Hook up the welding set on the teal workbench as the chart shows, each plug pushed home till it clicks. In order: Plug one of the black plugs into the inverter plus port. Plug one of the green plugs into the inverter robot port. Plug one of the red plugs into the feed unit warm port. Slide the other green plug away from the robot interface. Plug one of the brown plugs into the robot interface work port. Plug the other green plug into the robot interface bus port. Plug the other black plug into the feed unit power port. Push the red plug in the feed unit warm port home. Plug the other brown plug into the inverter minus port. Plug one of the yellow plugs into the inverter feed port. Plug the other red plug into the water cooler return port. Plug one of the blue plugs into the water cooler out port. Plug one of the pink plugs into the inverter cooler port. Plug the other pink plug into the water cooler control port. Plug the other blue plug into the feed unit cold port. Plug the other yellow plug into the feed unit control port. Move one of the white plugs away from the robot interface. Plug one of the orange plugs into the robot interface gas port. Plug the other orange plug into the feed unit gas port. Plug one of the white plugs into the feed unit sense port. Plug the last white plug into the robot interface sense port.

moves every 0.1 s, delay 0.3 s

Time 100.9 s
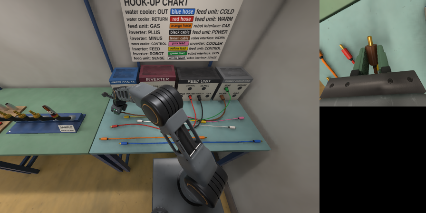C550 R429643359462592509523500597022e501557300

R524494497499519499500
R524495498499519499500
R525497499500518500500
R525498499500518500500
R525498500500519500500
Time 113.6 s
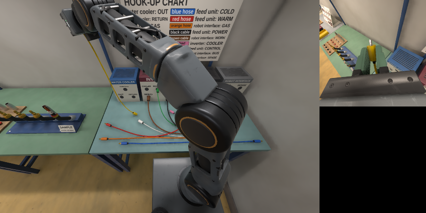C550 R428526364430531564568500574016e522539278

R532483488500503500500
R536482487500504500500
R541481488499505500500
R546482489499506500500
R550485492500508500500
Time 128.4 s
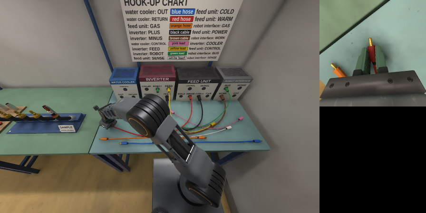C550 R414656341464592515538500593015e491562294

R503484498
R507475501500504500500
R513477508500511500500
R516483514500516500500
R517487517500518500500
R518489518500519500500
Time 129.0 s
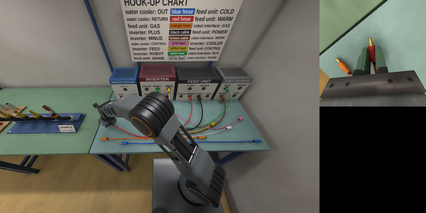C550 R417649341464592517542500591014e494558293

R518491519500519499500
R518493519500518499500
R518494520500518500500
R518496520500518500500
R517498520500518500500
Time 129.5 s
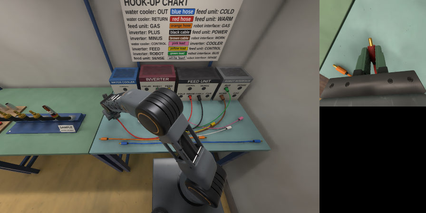C550 R426642351473592528571500571014e499554292

R518500521500518500500
R518501522500518500500
R518502522500518500500
R518503522500518500500
R519504522500518500500
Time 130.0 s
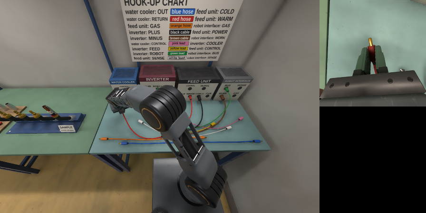C550 R436641362483592535590500543014e501554295

R518504522501518500500
R515504521501515500500
R510505521500510500500
R506505516500506499500
R502502508
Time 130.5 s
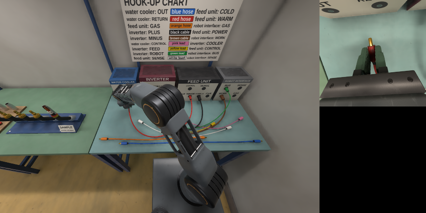C550 R446643375496592539600500509014e501557300

R500500501500500500500
hold
hold
hold
R502498506
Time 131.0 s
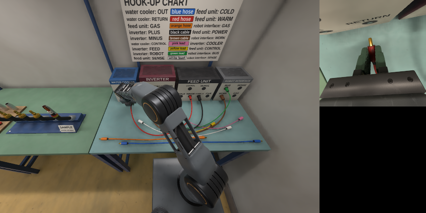C550 R448645380499592539600500502014e500561304

R504496511500501500500
R503497512
R502499510
R501501508
R500501507
R500501507
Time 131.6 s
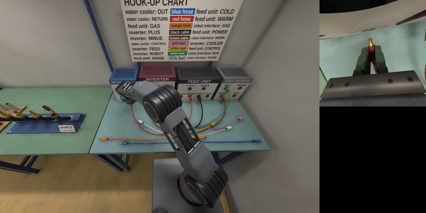C550 R449643384500592539600500501014e500562306

R500500507
R500500509
R500500511
R500500513
R500500513
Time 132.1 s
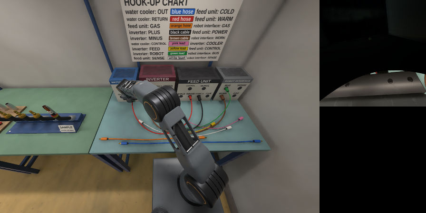C550 R449644388500592539600500501014e500565308

R500500513
hold
R500500510
hold
R500500509
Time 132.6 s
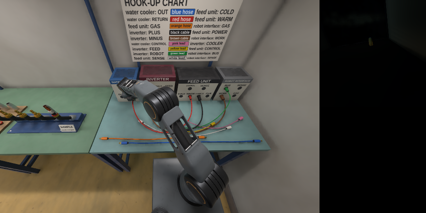C550 R449644391500592538600499501014e499567311

R500500503
R500500498501501500514
R501500497
R501500497
hold
R499499499500500500500
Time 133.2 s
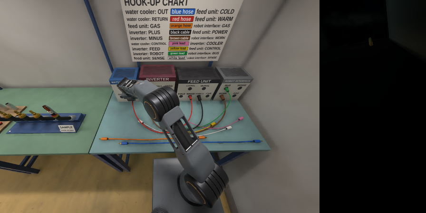C550 R449644390500592539600500501014e500566310

R498500499
R499498499
R500489496500499500500
R501480492500498500496
R501482482500492500500
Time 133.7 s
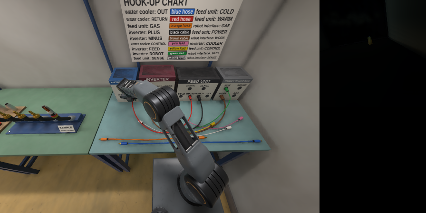C550 R449644389500592539600500501028e500566309

R500491474500486500500
R499496470500483500500
R499498468500482500500
R499500467500482500500
R499500466499482500500
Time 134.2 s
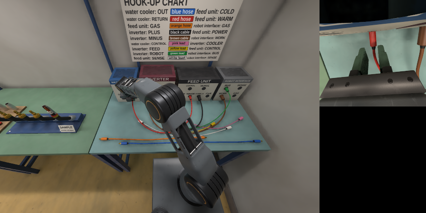C550 R449637382495592539599500513024e503558303

R499501465499483500500
R499502465500483500500
R499503465500482500500
R499503463499482500500
R500503463499483500500
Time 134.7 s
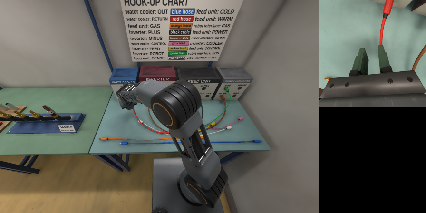C550 R448637363482592535589500546024e509549293

R499503463500483500500
R499504463500482500500
R499504463500482500500
R499504463499482500500
R500505462499482499500
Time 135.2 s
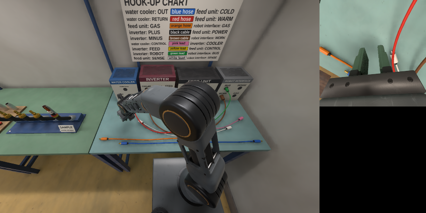C550 R448638343471592527569500573024e515543284

R500506464500482499500
R499507467500482500500
R499508471499482500500
R500508477499483500500
R500508483500482500500
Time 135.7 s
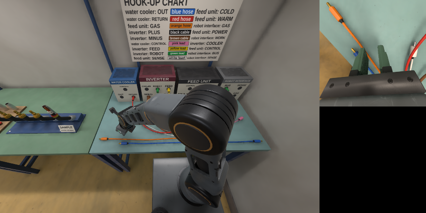C550 R448641323464592516540499592024e519540277

R499507488500483500500
R499506493500486500500
R500504497500490500500
R500502499500495500500
hold
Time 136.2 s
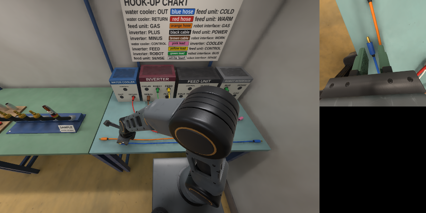C550 R448645311461592503508500600024e518540276

hold
hold
R500508500
R499516499
R499518499
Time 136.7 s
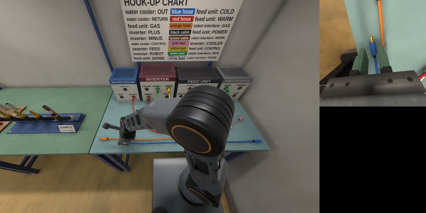C550 R448646310461592500498500600024e517540277

R500515500500500501500
R500513500
R500511500
R500506500
R501504500500500499476
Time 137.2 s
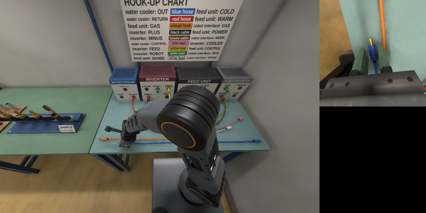C550 R447654310461592500498500600024e513542280

hold
hold
R501504501500500500500
hold
R500504502
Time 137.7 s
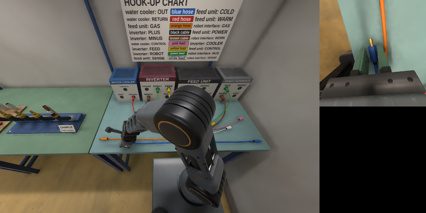C550 R447655309461592499498500600018e511543281

R500502502
R502492501
R502480502500501500500
R500475510500507500500
R496479521500514500500
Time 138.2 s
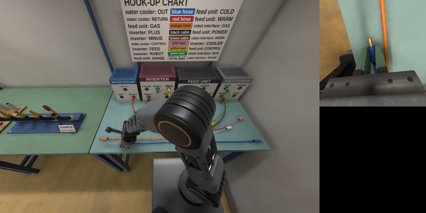C550 R448655309461592499498500600014e511543280

R492485527500517500500
R491488529500518500500
R492491529500518500500
R492492528500518500500
R492492528500519500500
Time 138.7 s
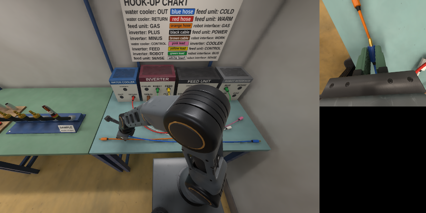C550 R445644319461592507519500598014e516541278

R492494528501519500500
R491495528501518500500
R491496527500518500500
R491498527500518500500
R491499527500518500500
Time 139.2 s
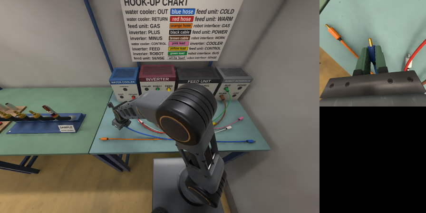C550 R441641334467592520552500586014e512543282

R491500527500519500500
R491500526500519500500
R491501526501518500500
R491502526501518501500
R491502526500518501500
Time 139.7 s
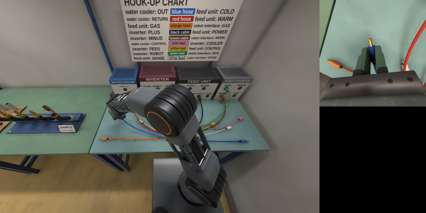C550 R436640350476592530578500563014e505549289

R491503526500518500500
R491504525500518500500
R491504525500518500500
R491503525500517500500
R491504525500517501500
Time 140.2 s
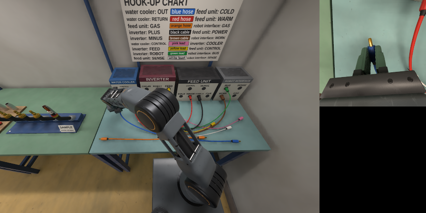C550 R430642364488592537595500532014e497558296

R493505523501513501500
R496505520501507500500
R499503512500503500500
R500501504500501500500
hold
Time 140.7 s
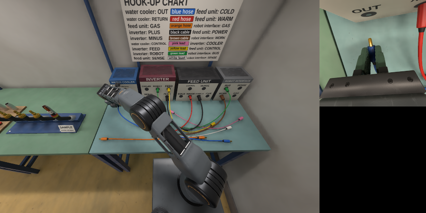C550 R426644377499592539600500504015e489572304

hold
R501497506501501500500
R503495512
R503496512501501500500
R502499510501501500500
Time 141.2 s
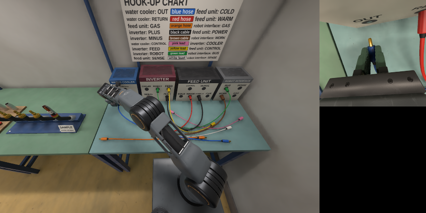C550 R426644380499592539600500502015e488575306

R500500508
R500501507
R500501507
R500501507
R500499509
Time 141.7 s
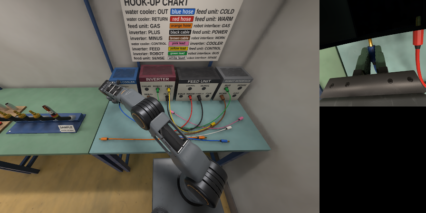C550 R427643385500591541600500500015e488579309

R500498512
R500498513
R499498513
R499498512
R499498509
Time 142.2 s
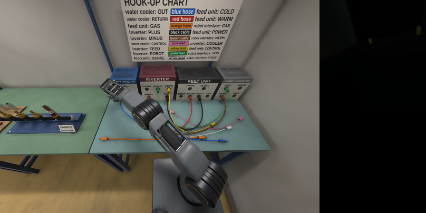C550 R427644389501592539600499500014e487584312

R500498509
hold
hold
R500498505
R500498501503500501514
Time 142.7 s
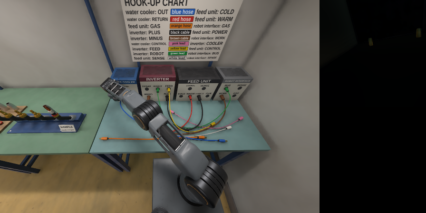C550 R427644391501592539600499500014e487587313

R500498500502500501505
R500498500
hold
R498498500
R498499498
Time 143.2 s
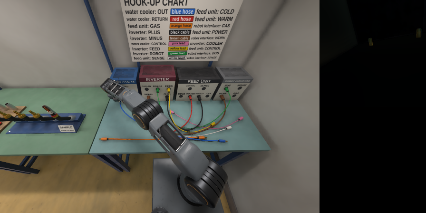C550 R427644390500592540600500501019e487584312

R499499495
hold
hold
hold
R500500500500500500481
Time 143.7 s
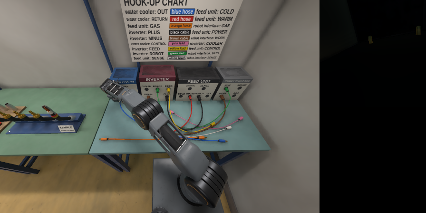C550 R426643389500591540600500500019e487583311

hold
R501500501
hold
hold
hold
R500500503
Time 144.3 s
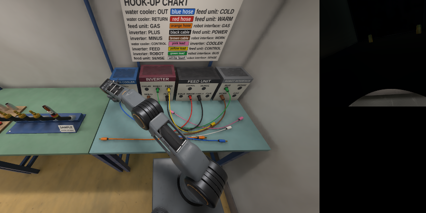C550 R426644389500591540600500500015e487582311

R500500506
R500500510
R500500513
R500500514
R501500514
hold
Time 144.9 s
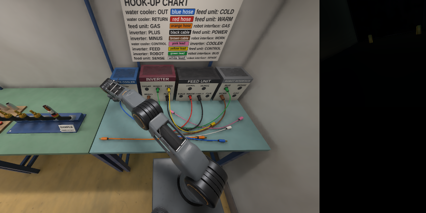C550 R426644390501592539600499500014e487585312

hold
R501500505
R501500499504500501514
R501500498
R501500498
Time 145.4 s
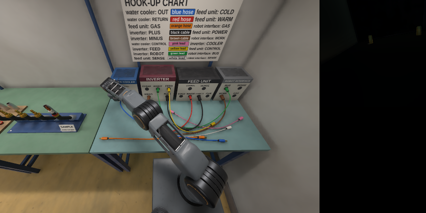C550 R427644390501593538600499500014e487586314

R499499498
R498498497
R499488494
R502477489500500500494
R511476478501500500500
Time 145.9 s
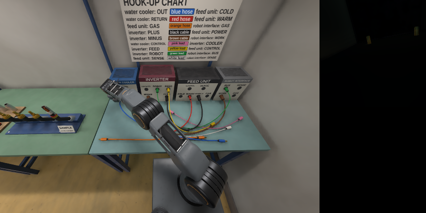C550 R427644388500591541600500500028e487582311

R521481469503500500500
R533485467504499500500
R542489473505499500500
R542498488505500500500
R533508504504500499500
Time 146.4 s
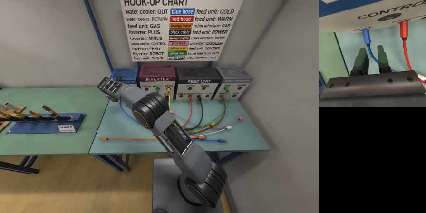C550 R431634379500590543600500501022e493567303

R519518512502500499500
R507523512
R502523510
R500521510
R500517508
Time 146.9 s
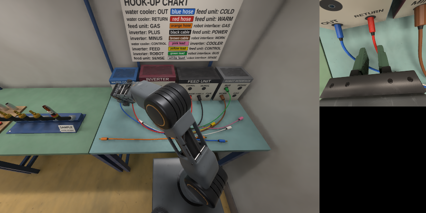C550 R449635375499587550600500502022e504553297

R500513507
R500507505
hold
hold
R500499500500500500478
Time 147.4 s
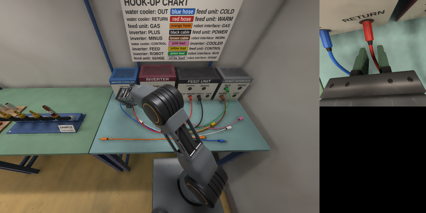C550 R450646380499587550600500502022e501559302

hold
hold
hold
hold
hold
hold
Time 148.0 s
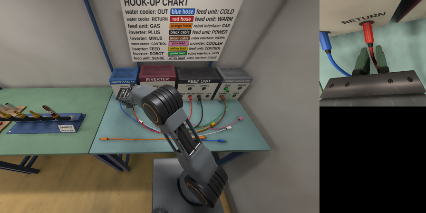C550 R449646380499587550600500502013e500559302

R500500502
R500500506
R500500508
R500500510
R500500512
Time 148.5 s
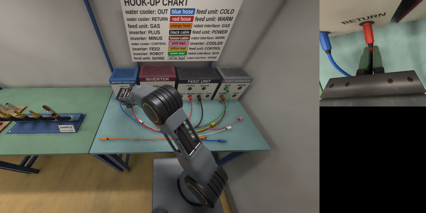C550 R449646381499587550600500502006e500560303

R500500513
R501499513
hold
hold
R501500505
